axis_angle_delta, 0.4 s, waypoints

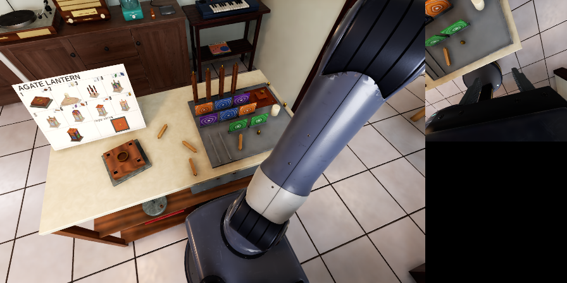R 316 -366 235, 1 -1 -100, -14 -99 0, 70. Base. Camera 7 129 757, 52 -18 -84, -33 -94 0

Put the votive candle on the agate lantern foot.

position: 12.5 -1.5 -7.5; rotation: -0.08 -0.15 -0.99 15.2; gripper: 6.2
base: 0.0 0.0 0.0
